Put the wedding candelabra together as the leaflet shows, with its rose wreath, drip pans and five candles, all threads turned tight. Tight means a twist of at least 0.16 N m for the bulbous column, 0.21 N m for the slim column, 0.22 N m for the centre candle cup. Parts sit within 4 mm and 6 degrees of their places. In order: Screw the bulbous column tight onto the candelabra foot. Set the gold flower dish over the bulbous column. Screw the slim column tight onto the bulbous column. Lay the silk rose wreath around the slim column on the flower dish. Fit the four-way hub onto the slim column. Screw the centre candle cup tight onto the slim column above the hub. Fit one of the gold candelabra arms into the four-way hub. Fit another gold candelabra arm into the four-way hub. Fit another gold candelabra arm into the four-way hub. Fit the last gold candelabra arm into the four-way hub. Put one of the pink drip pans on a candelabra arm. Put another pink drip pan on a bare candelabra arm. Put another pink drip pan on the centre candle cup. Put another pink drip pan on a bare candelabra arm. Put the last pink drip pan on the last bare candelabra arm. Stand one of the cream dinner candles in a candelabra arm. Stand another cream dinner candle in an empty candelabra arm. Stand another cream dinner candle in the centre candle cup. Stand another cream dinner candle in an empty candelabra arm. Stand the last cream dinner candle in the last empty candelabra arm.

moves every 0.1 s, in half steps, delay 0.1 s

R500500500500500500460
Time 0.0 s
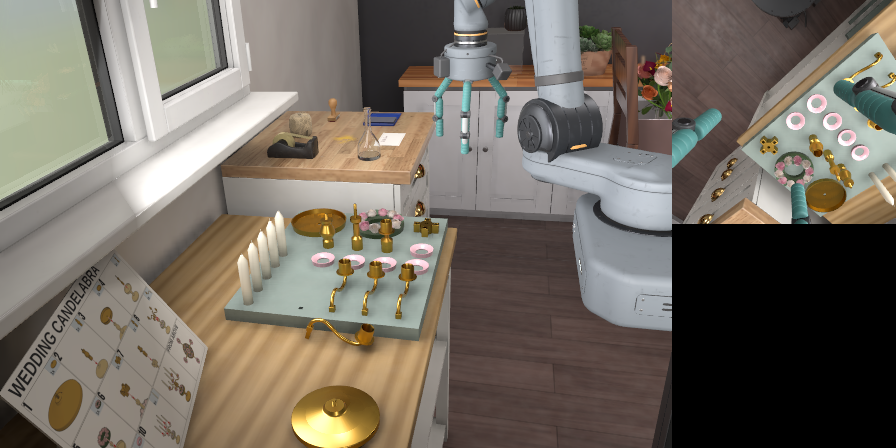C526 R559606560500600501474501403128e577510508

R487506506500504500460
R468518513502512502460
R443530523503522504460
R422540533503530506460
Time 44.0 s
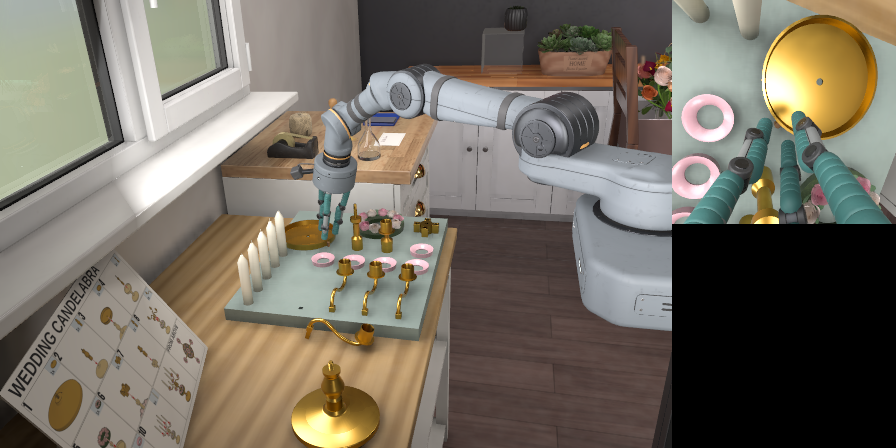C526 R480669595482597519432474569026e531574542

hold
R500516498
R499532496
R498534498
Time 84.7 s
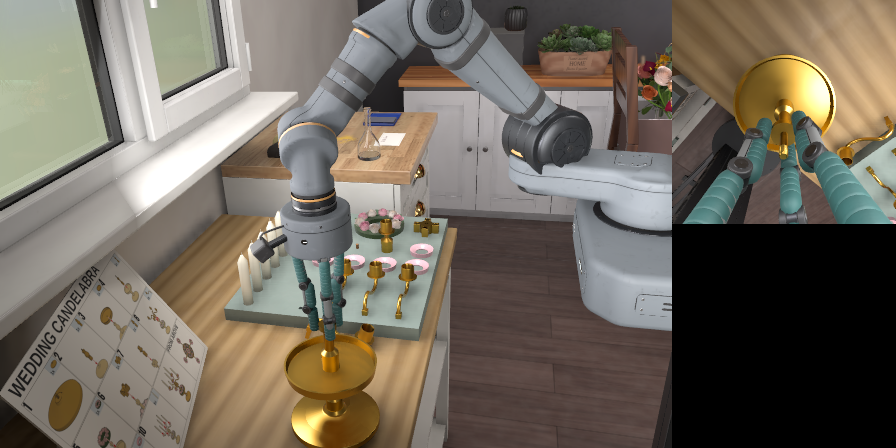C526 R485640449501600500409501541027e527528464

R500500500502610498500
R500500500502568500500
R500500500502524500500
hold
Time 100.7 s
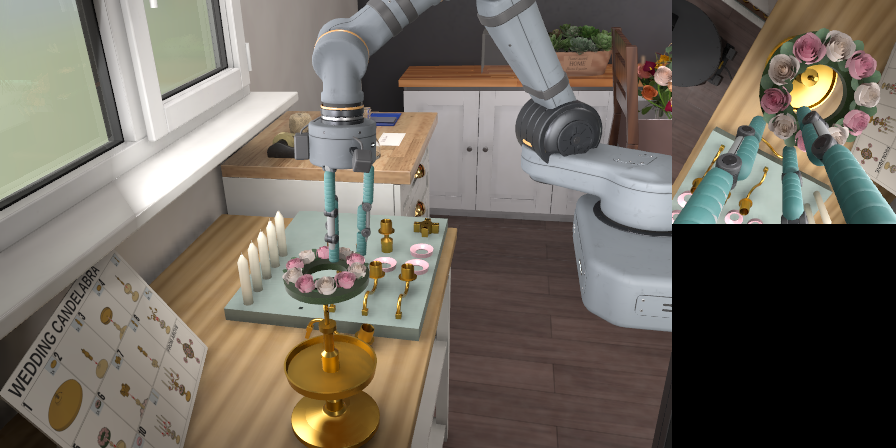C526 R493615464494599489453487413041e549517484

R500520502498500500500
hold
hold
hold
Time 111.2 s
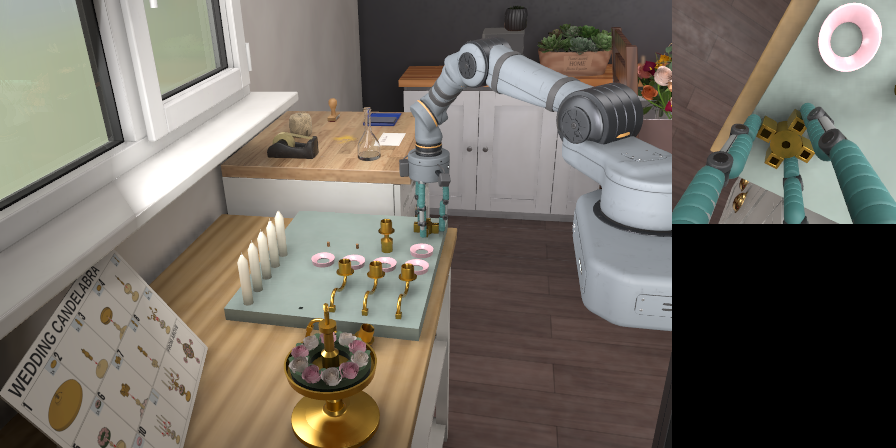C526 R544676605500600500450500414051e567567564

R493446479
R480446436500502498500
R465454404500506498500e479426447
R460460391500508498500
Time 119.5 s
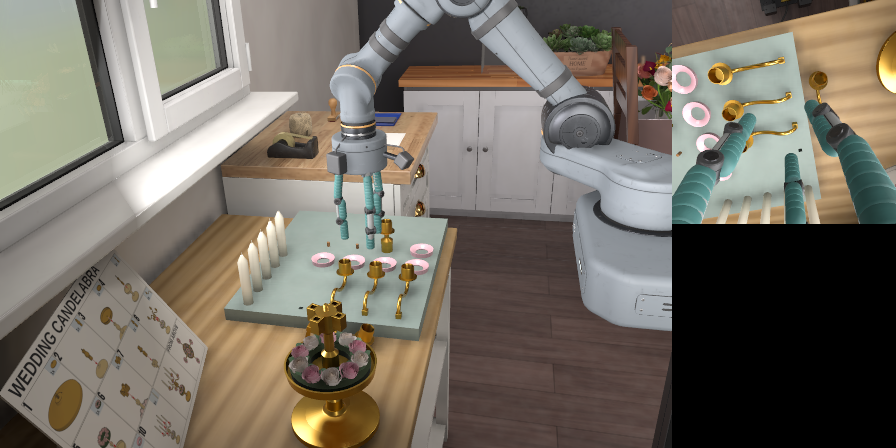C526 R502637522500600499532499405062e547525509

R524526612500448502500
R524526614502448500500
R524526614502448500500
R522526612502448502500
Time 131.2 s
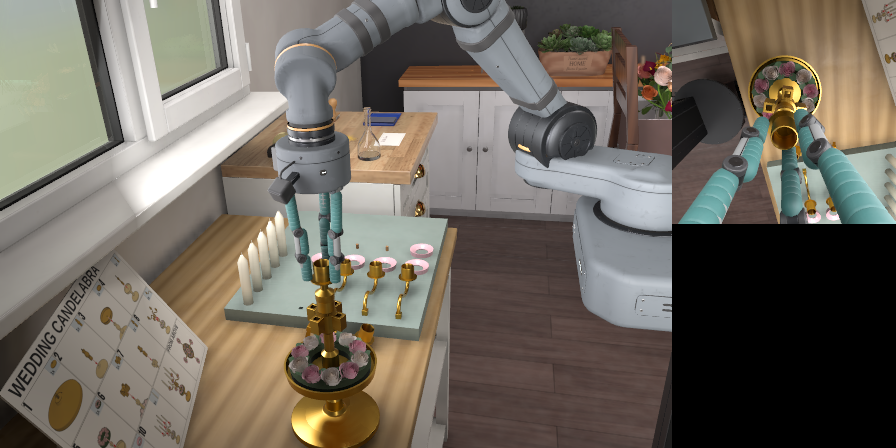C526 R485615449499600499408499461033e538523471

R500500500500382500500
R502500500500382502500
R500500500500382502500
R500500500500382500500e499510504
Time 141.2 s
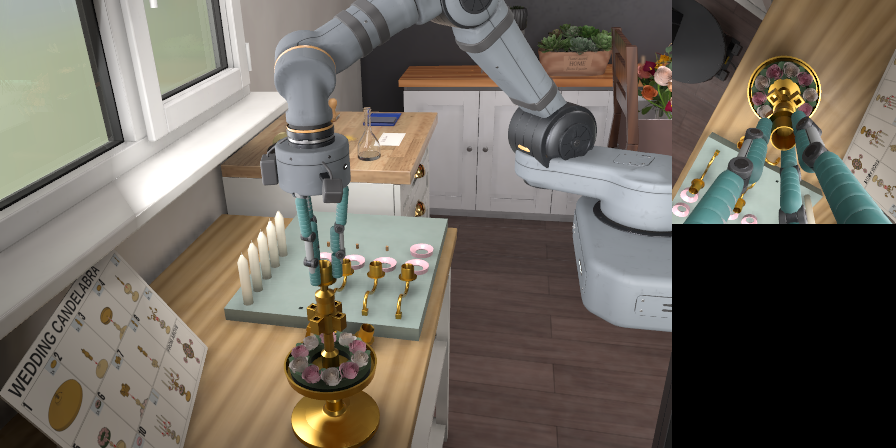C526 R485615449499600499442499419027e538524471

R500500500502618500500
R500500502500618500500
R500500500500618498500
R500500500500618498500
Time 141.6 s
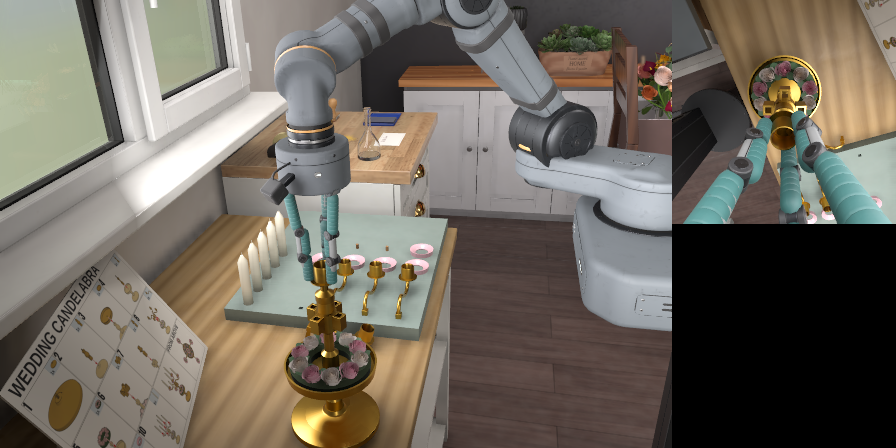C526 R485615449499600499400499495027e538524471

R500500500502620498500
R500500500502620500500e502506502
R500500500500610500500
R500500502500568500500
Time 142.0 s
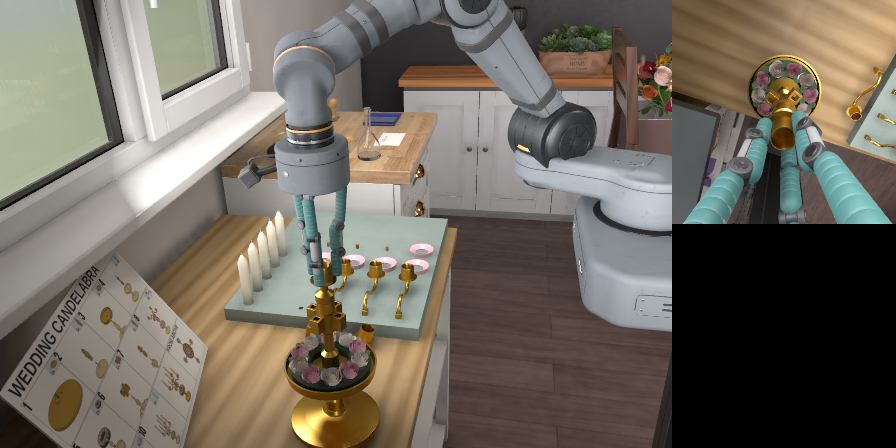C526 R485615449499600500434500575027e538524471

hold
R500500500500504500500
hold
hold
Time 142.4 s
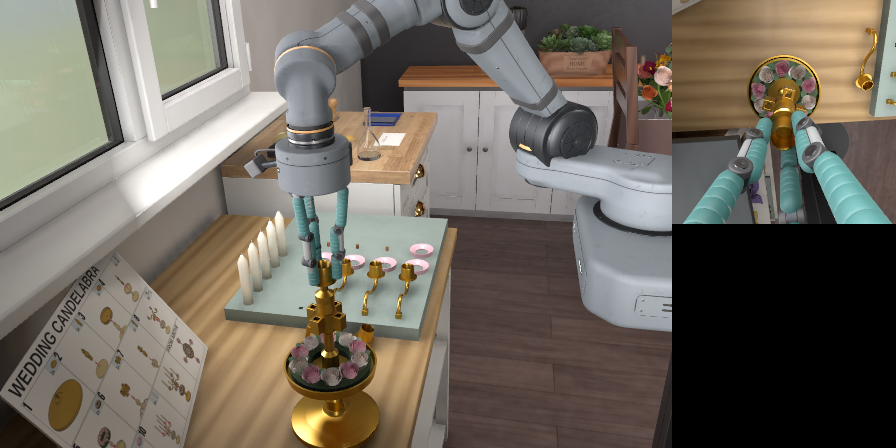C526 R485615449499600500460500592026e538524471

R500500500500492500521
R500500500500478500500
R500500500500440500500
R500500500500402500500
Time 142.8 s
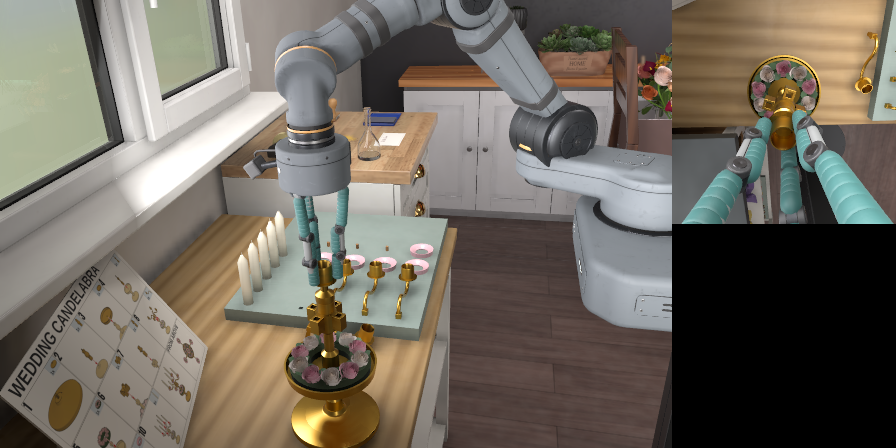C526 R485615449499600500453500588031e538524471

R500500500500384500500
R500500500500380500500
R500500500500382500500
R500500500498382500500
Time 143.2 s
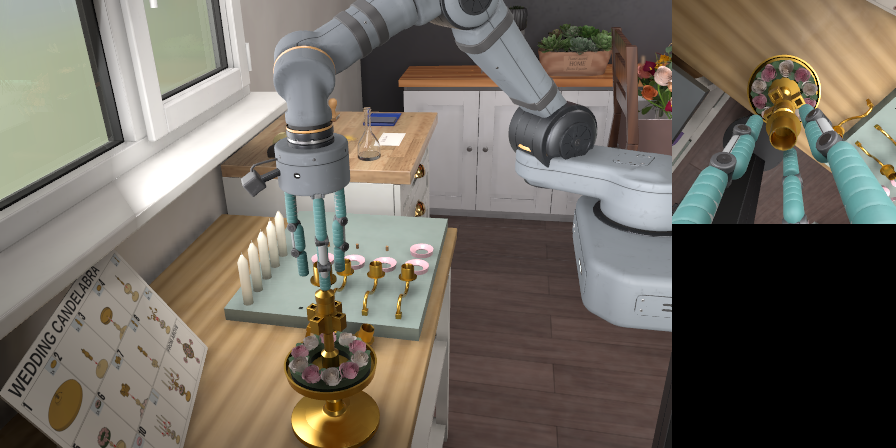C526 R485615449500600500404500527048e538524471

R500500500498382500500
R500500500500382502500
R500500500500382502500
R500500500500382500500
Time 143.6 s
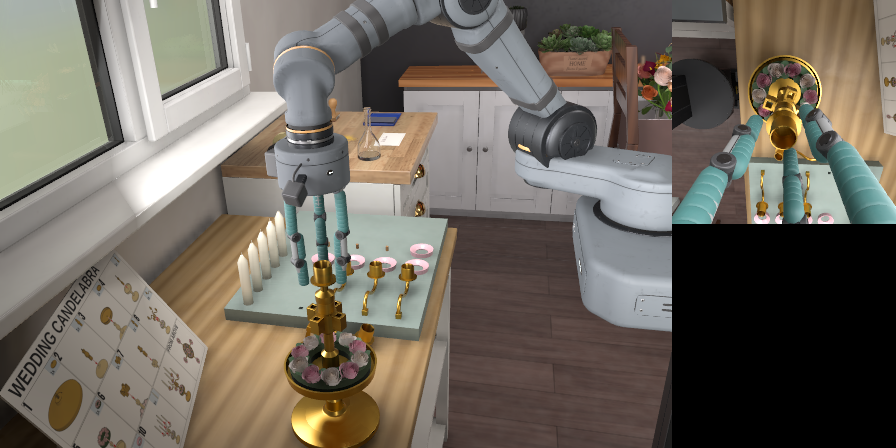C526 R485615450499600499419499441048e538524471

R500502500500382500500
R500504500500382500500
R500504500500382500500
R500504500500382500500
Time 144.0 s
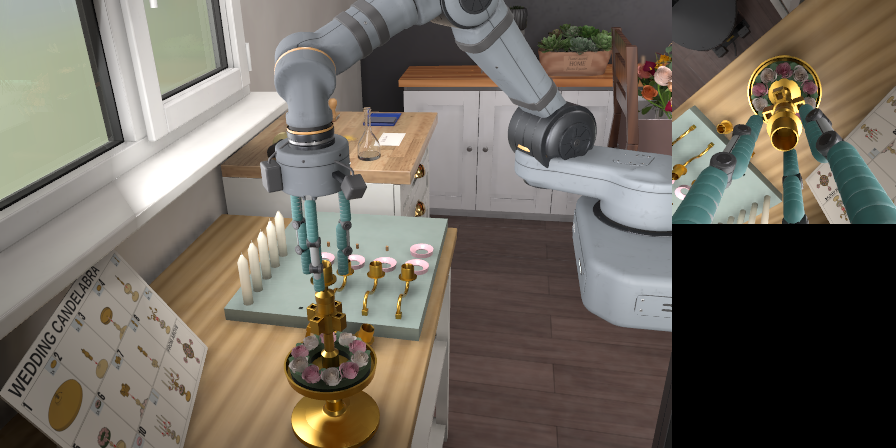C526 R485616449499600500495500400048e538524470

R500506500498382500500e499506504
R500506500500382500500
R500504500500382500500
R500504498500382500500
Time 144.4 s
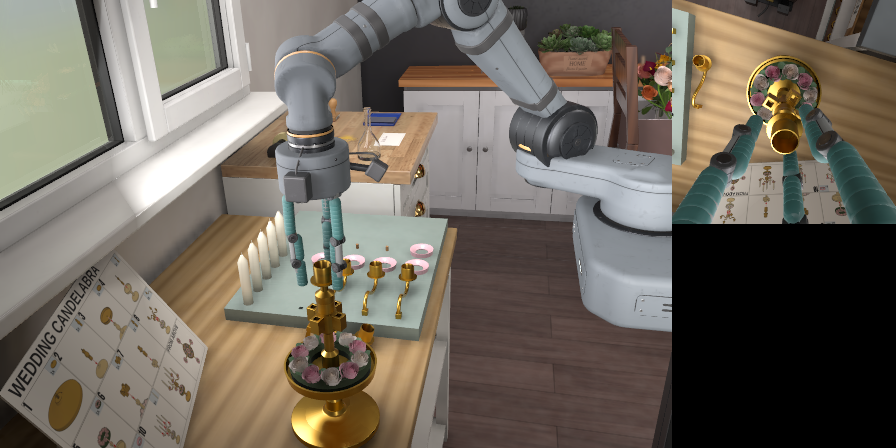C526 R485617450499600500575500434048e537524471

R500504500500382500500
R500504502500380500500
R500504500500380500500
R500506498500382500500
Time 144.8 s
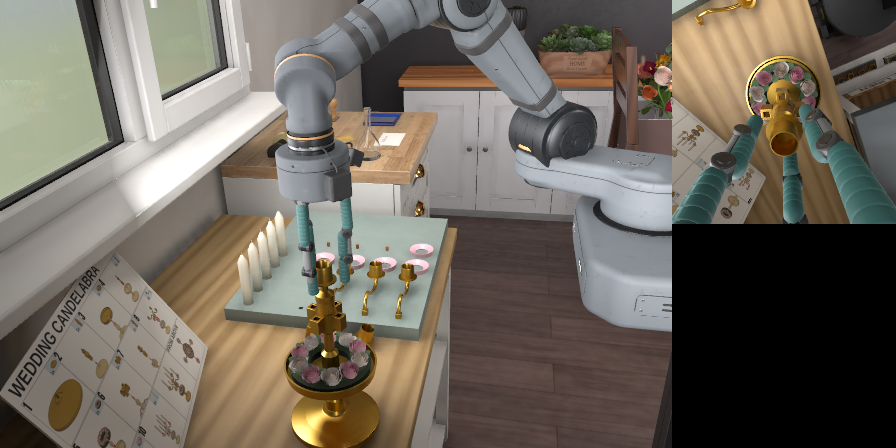C526 R485618450500600500598500518048e537524470

R500506500498382500500
R500504500498390500500
R500502502500432502500e503506504
hold
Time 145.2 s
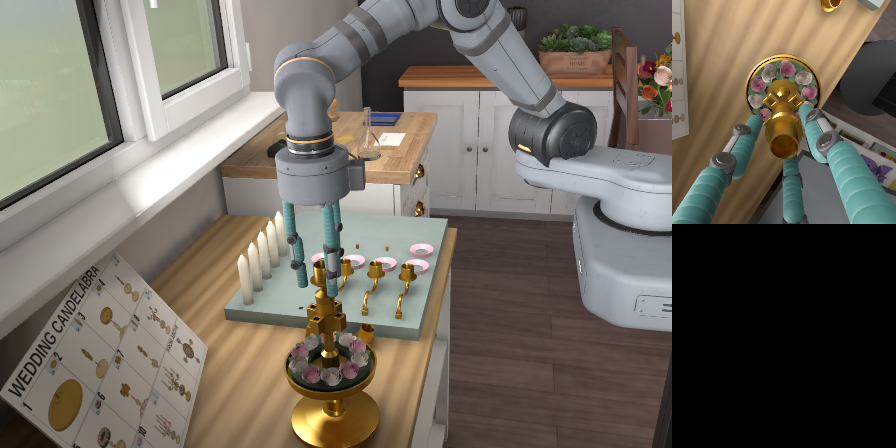C526 R485619449500600499549501587048e537525470

R500500500500498500500
hold
hold
R500500500500508500487
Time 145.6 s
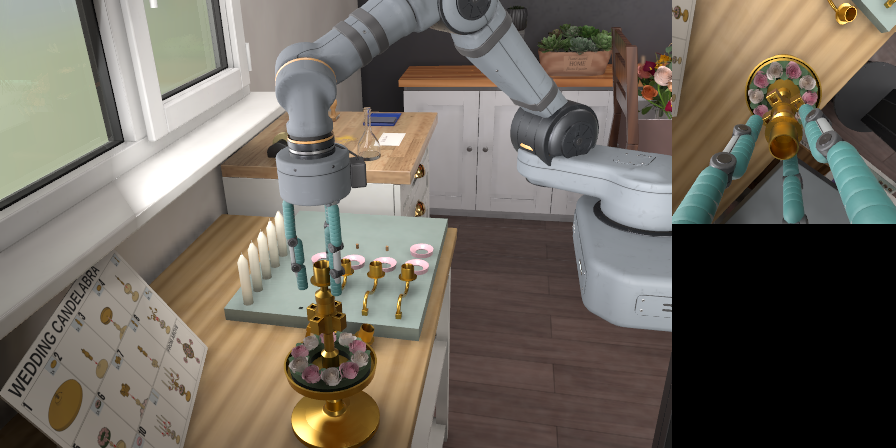C526 R485619449500600499539501592048e537526471

R502500500500522500500
R500500500500560500500
R500500500500598500500
R500500500500614500500
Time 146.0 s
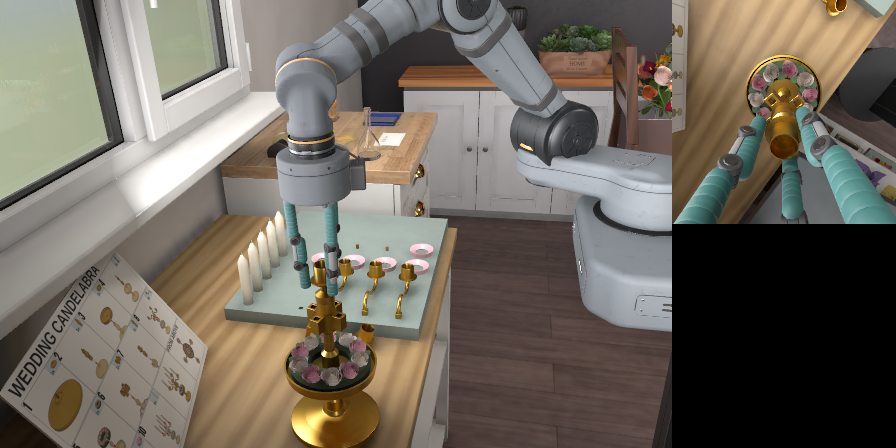C526 R485619449499600499559501581039e537525471

R500500500500618498500
R500500500500618498500
R500500500500618498500
R500500502500618498500
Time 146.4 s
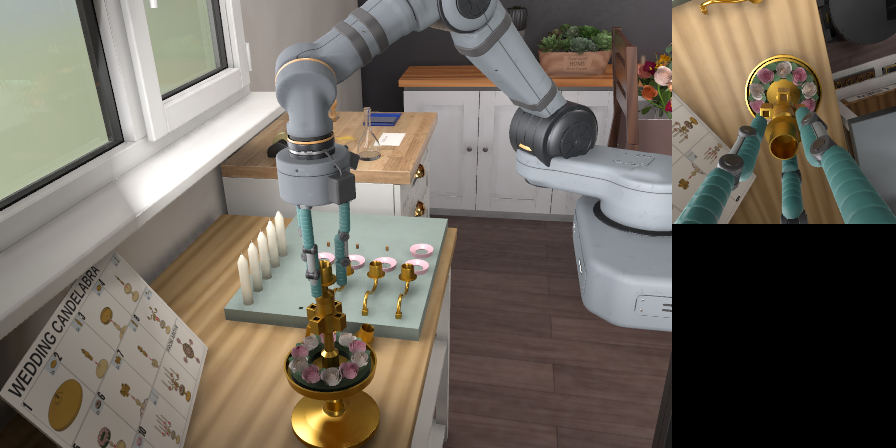C526 R485619449499600499600501506038e537525470

R500500500500618498500e501506504
R500500500502618498500
R500500502500618500500
R500500500500618500500
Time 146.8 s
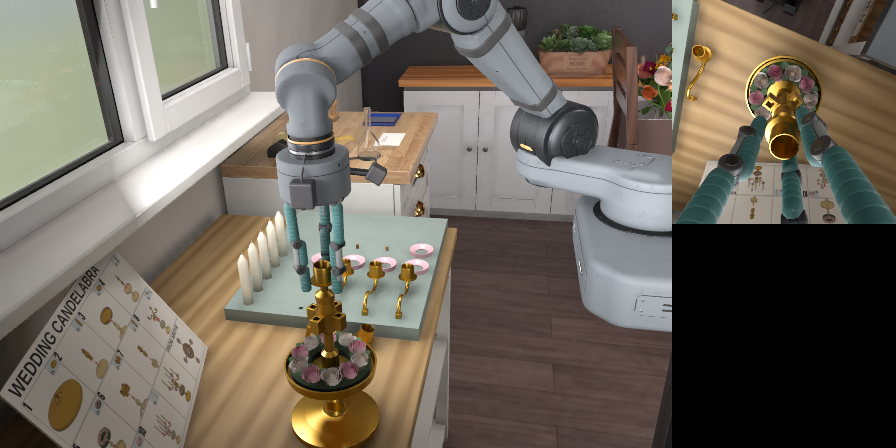C526 R485619449500600500567500426038e537526471

R500500500500618500500
R500500500500618498500
R500500500500618498500
R500500500500618500500
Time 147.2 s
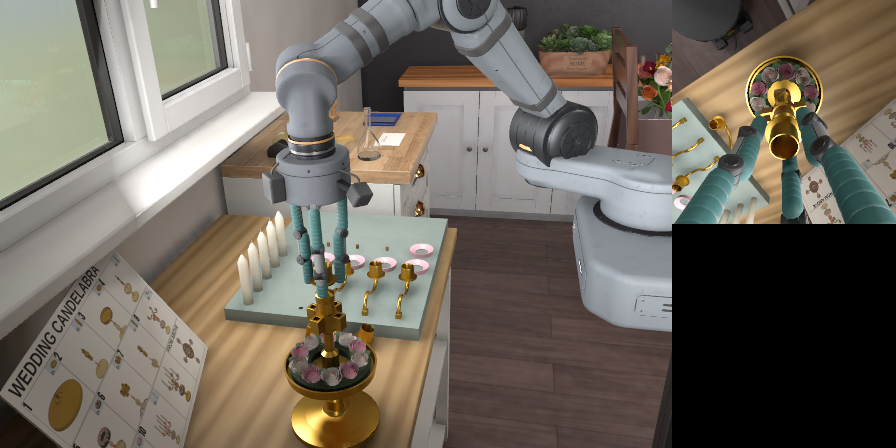C526 R485619449500600499484499401038e537525470

R500500502500618500500
R500500502500618500500e501506504
R500500500502618498500
R500500502500618498500
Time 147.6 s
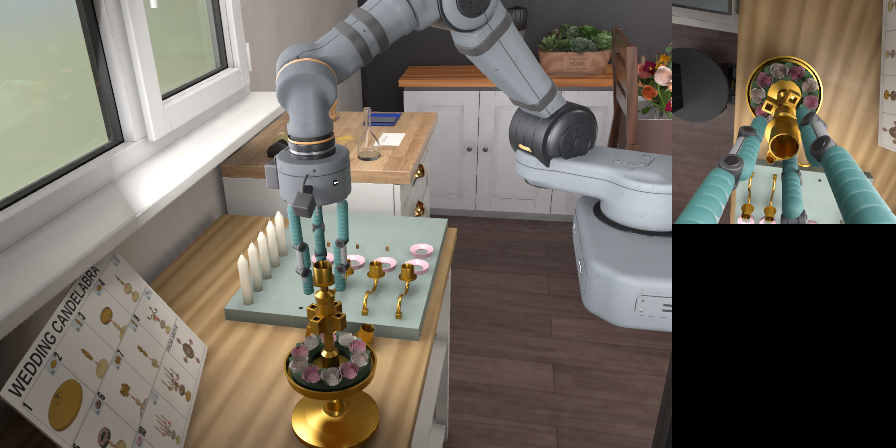C526 R485619449499600499413499451038e537525471

R500500500500618500500
R500500500500618500500
R500500502500618498500
R500500500500616498500
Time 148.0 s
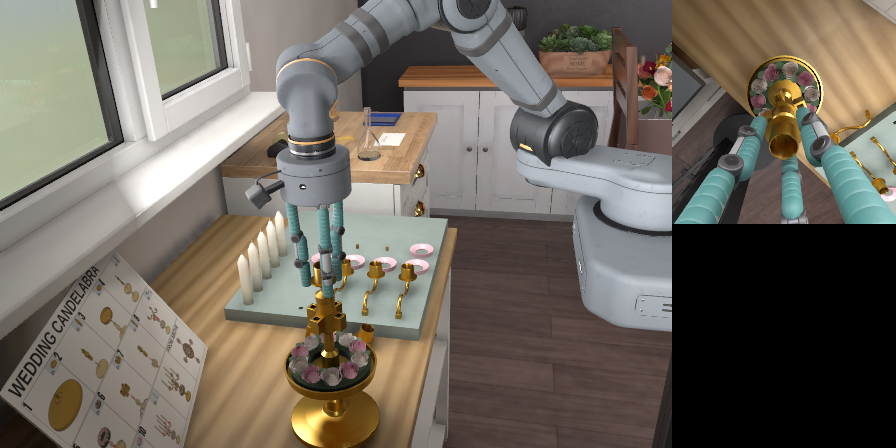C526 R485619449499600499407499537038e537525471

R500500500502608498500
R500500500502568498500
R500500502500526500500
R500500502500504500500
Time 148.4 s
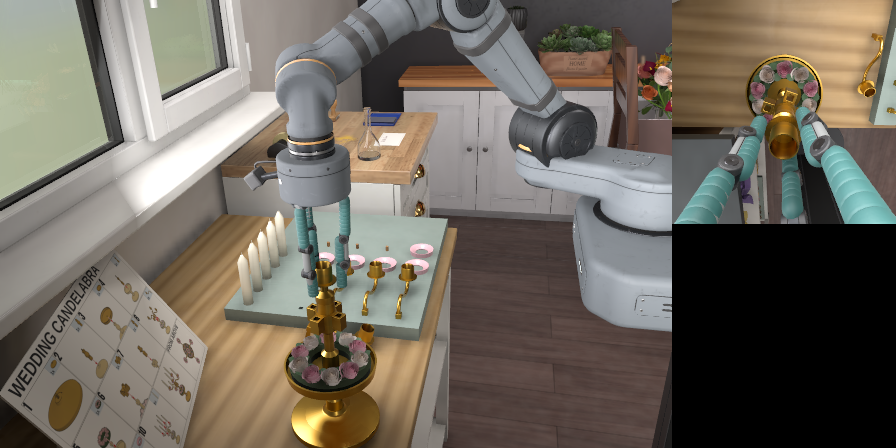C526 R485619449500600499456500590038e537525470

R500500500
R500500500500498500510
R500500500500492500507
R500500500500478500500
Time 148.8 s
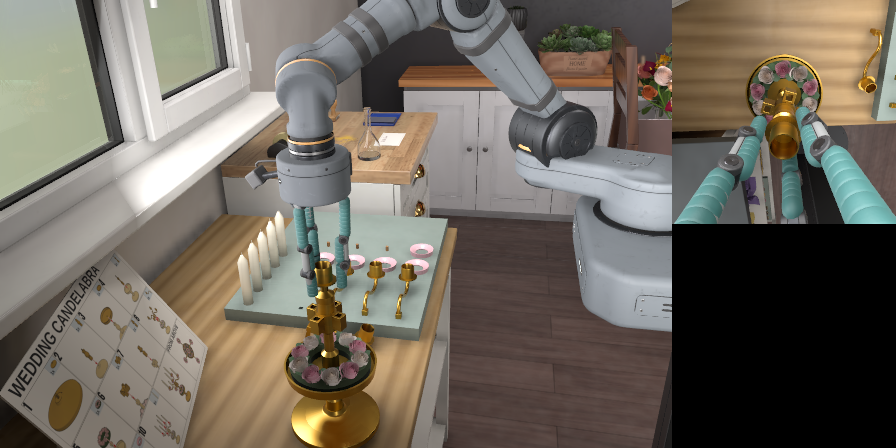C526 R485619449499600499457500591040e537525470

R500500500500440500500
R500500500500404500500
R500500500500388500500e503506504
R500500500500386502500
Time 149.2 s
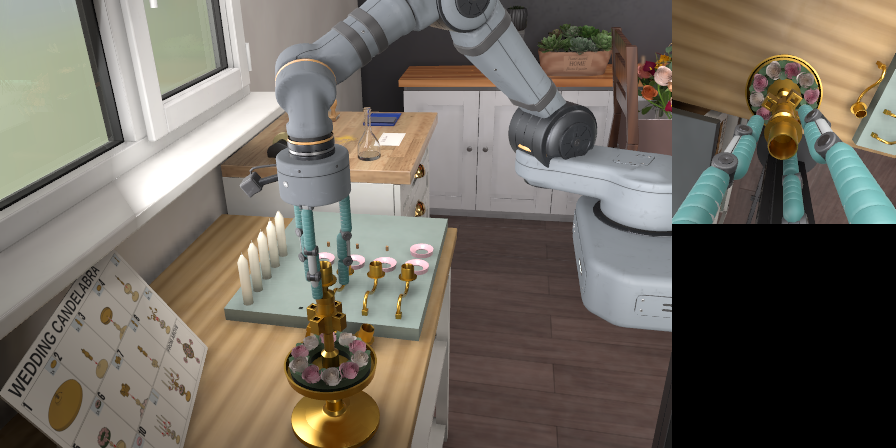C526 R485619449500600499424500565046e537525470

R502500500500386500500
R500500498498384500500
R500500498498384500500
R500500502500384500500
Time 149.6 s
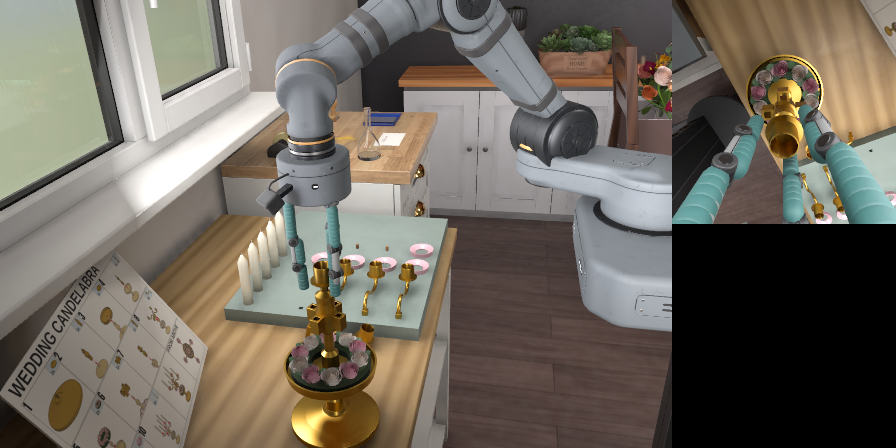C526 R485619449499600499401499483046e537525471

R500500502500386500500
R500500500500386500500
R500500500500384500500
R500500500498384500500
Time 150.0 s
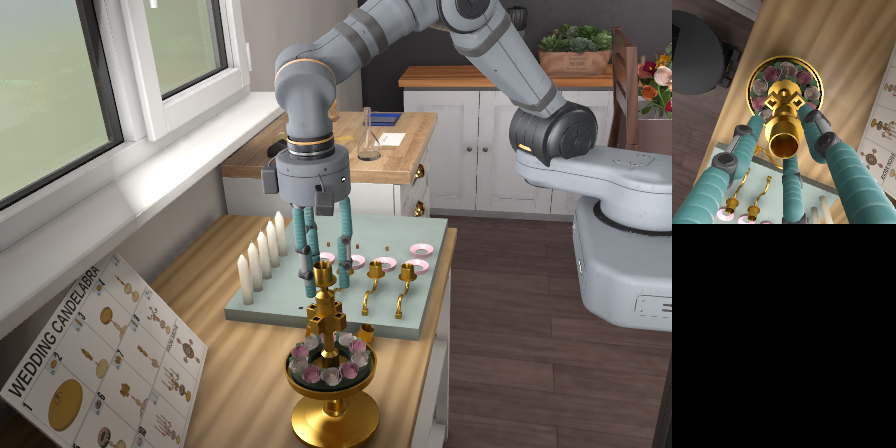C526 R485619449500600500450499413046e537525470

R500500500498386500500
R500500500500386502500
R500500500500384502500
R500500498500384500500
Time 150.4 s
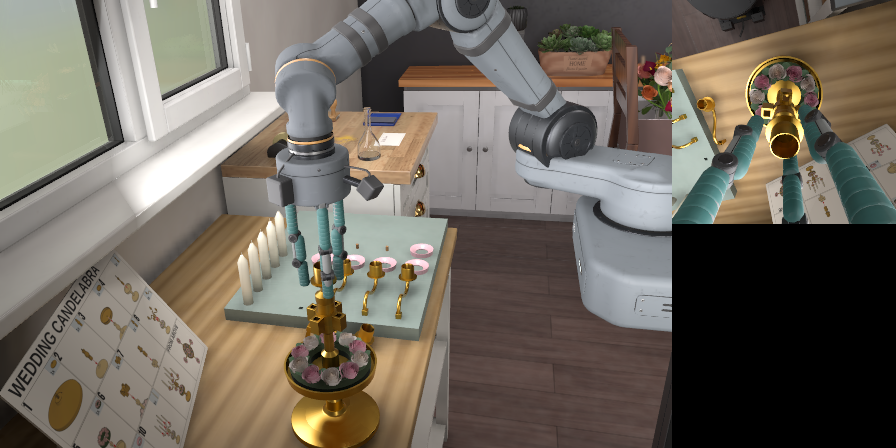C526 R485619449499600499534500406046e537525470

R500500500500384500500e498508502
R500500500500384500500
R500500502500386500500
R500500498500386500500
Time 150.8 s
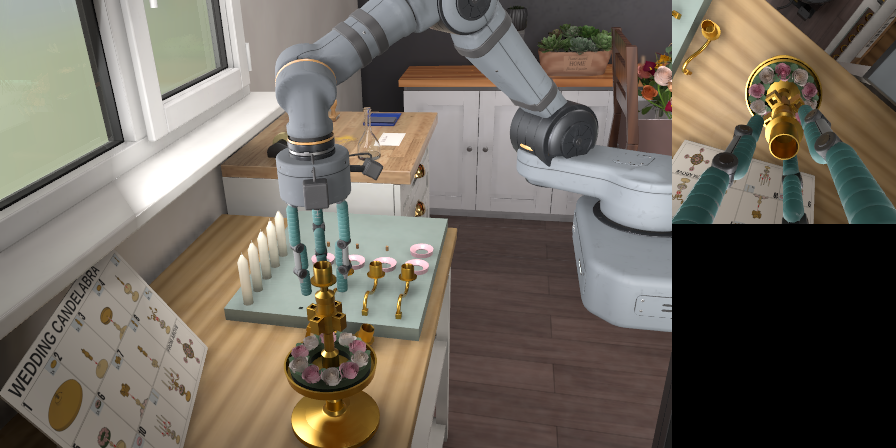C526 R485619449500600500594500467046e537526471

R500502498500384500500
R500500500500384500500
R500500500498386502500
R500500500498394502500
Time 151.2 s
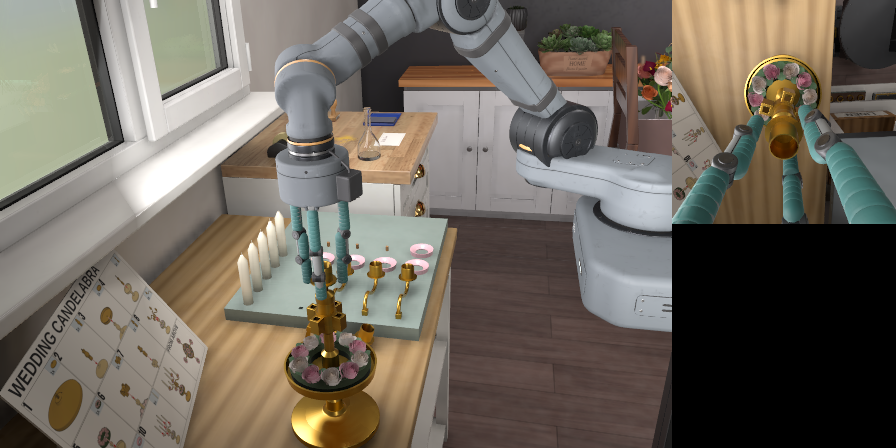C526 R485619449500600500586500551046e537525470

R500500502500434500500
R500500500502476500500
hold
R500500500
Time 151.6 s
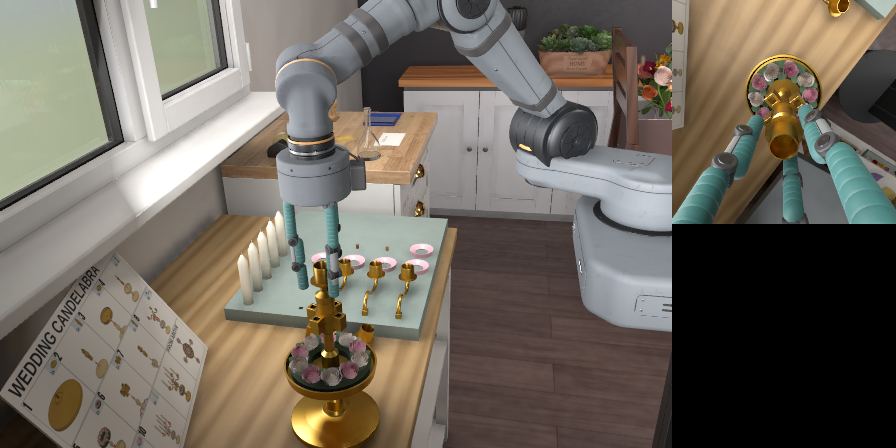C526 R485619449499600499549501587046e537525470

R500500502500502500481
R500500500500510500500
R500500500500522500500
R500500500500556500500
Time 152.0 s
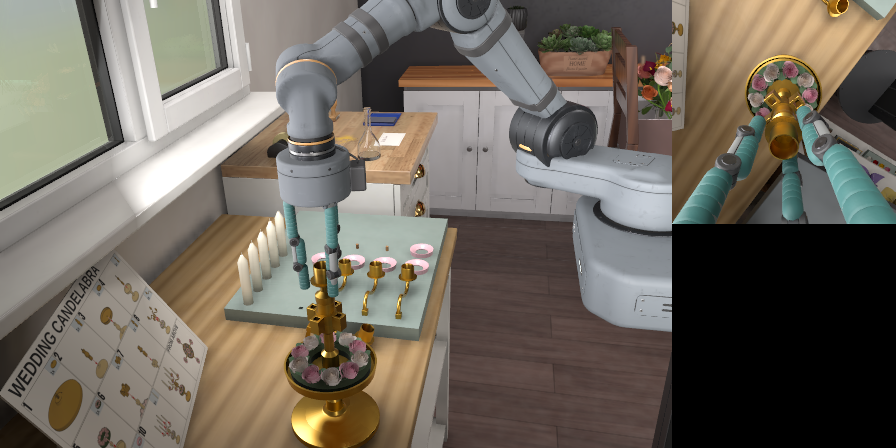C526 R485619449499600500552501586039e537525470

R500500500500592500500
R500500500500608498500
R500500500500612498500e499508504
R500500500500610498500
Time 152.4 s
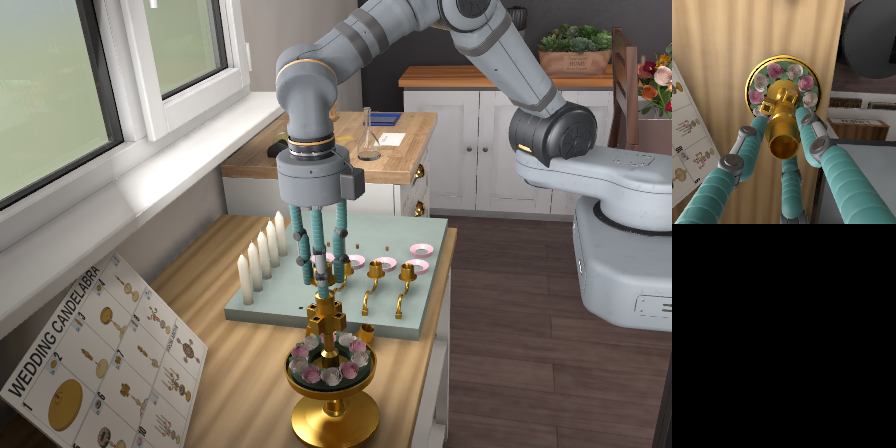C526 R485619449499600500591501542038e537525470

R500500500500610500500
R500500500500612498500
R500500500500612498500
R500500500500610500500
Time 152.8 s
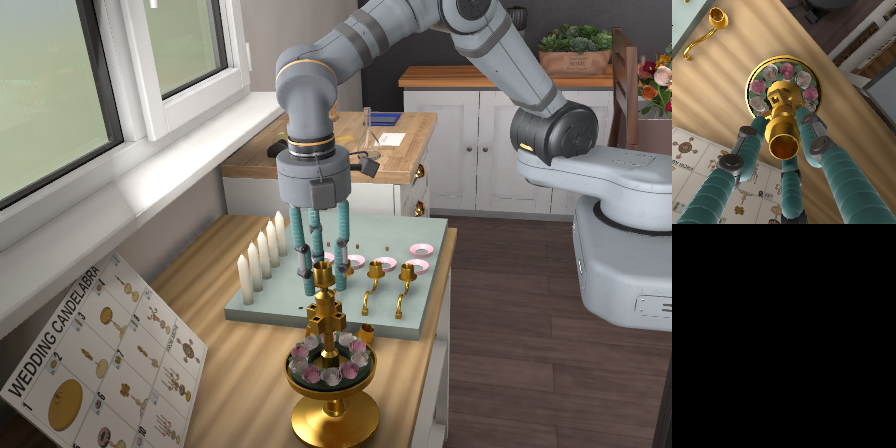C526 R485619449499600500592500460038e537526471

R500500500500610498500
R500500500500610498500
R500500500500610500500
R500500500500612498500
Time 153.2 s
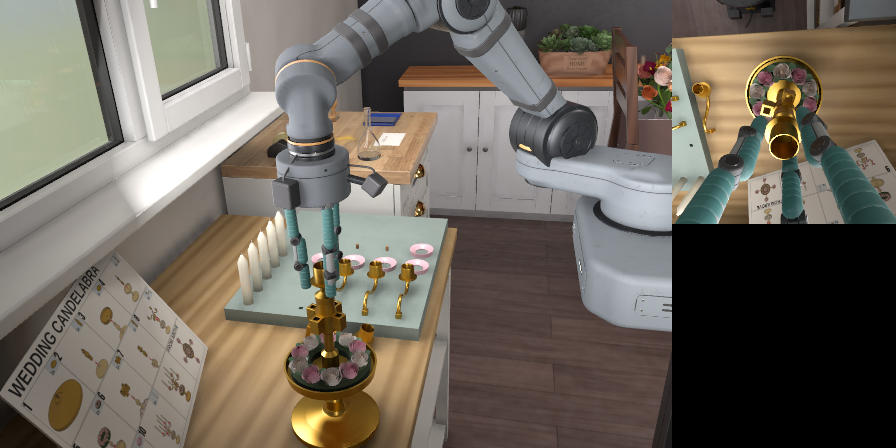C526 R485620449499600500531500405038e537525470

R500500500500612498500e499508504
R500500500500610500500
R500500500500610500500
R500500500500610498500
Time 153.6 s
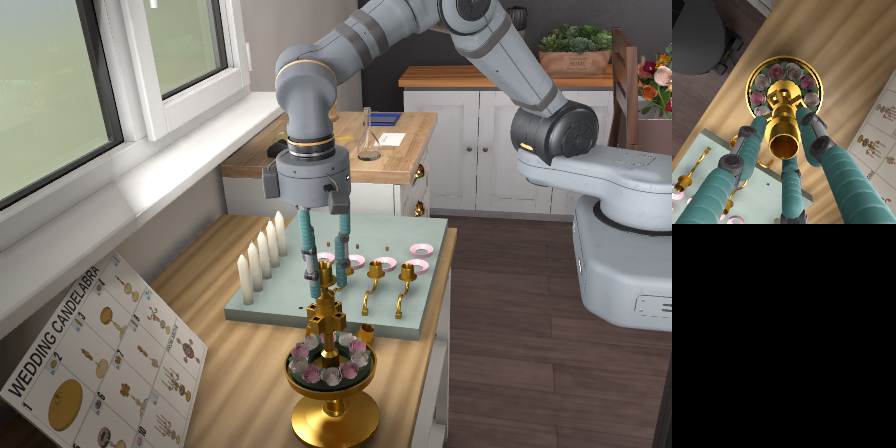C526 R485620449499600499450499413038e537526471

R500500500500608498500
R500500500500596498500
R500500500500582498500
R500500500500570498500
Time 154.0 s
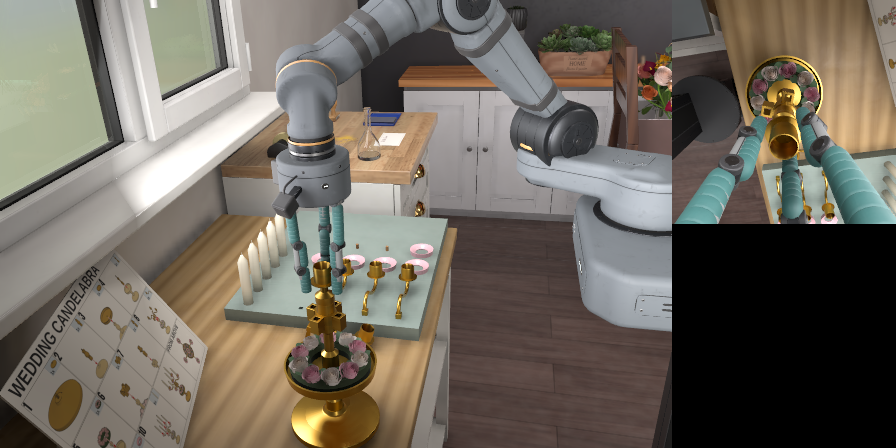C526 R485620449499600500403499475038e537525471

R500500500500562498500
R500500500500554498500
R500500500500546498500
R500500500500538500500
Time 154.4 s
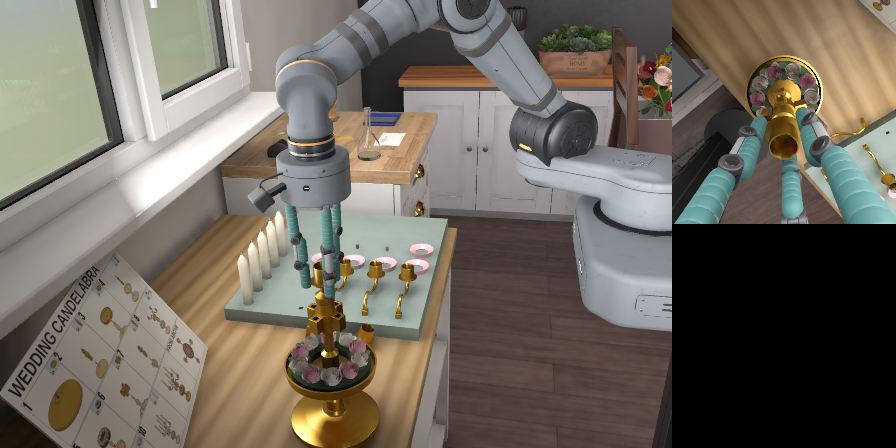C526 R485620449499600500402499521038e537525470

R500500500500530500500
R500500500500518500500
hold
hold
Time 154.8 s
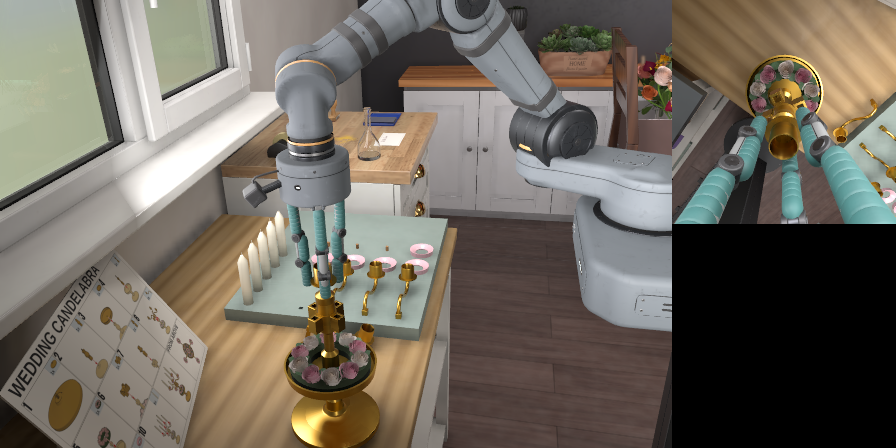C526 R485620449500600500408500540038e536525470

R500500500500504500511
hold
hold
hold
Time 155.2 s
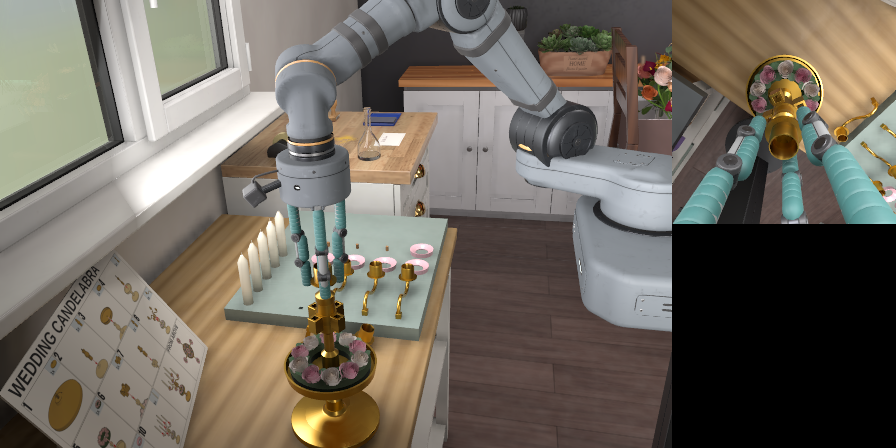C526 R485620449500600499409500541044e537525470

R500496500
R500476500
R500452500
R498426502
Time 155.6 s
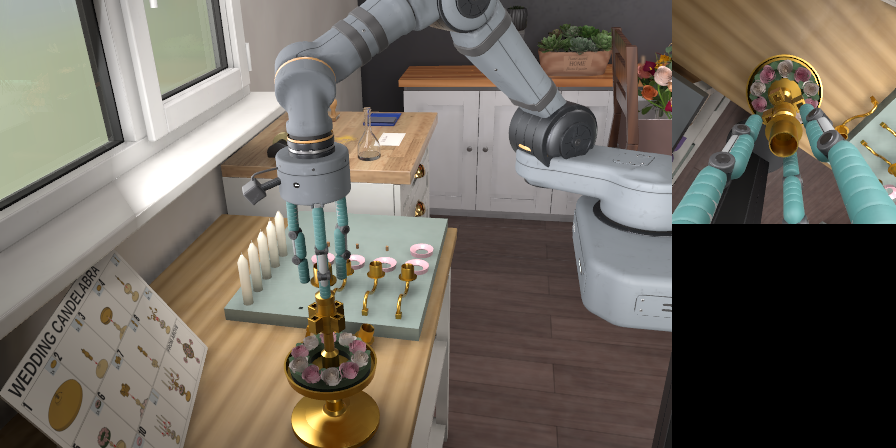C526 R485618449500600500409500542049e537524471

R498416511502496502500
R498454549507486505500
R496506590514474510500
R495546610518470511500
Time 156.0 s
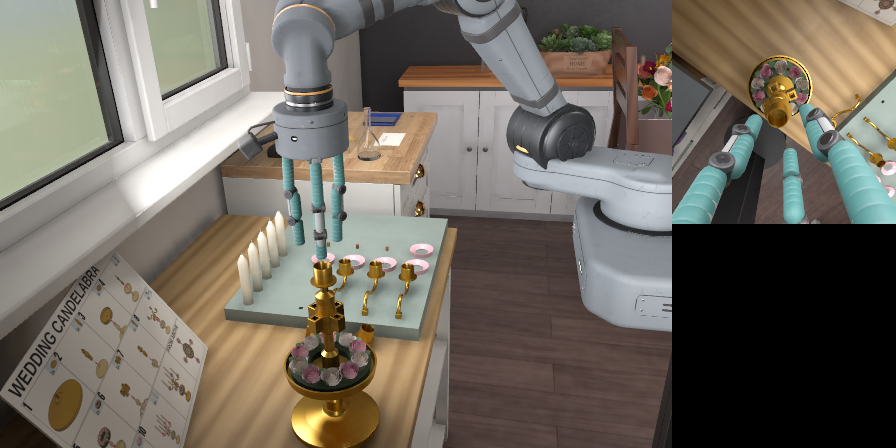C526 R485603454497600502407497537049e541520473

R493564608518470511500
R494570602518470509500e510514541
R494570602520472509500
R496574604520472509500
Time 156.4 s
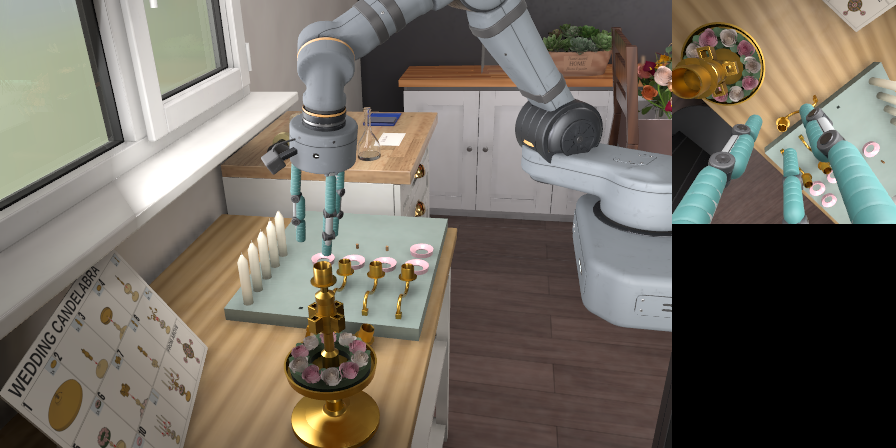C526 R483616477488598513402486514049e545521482

R495578598517474507500
R495590582515478506500
R496602563513482506500
R498614539509488505500
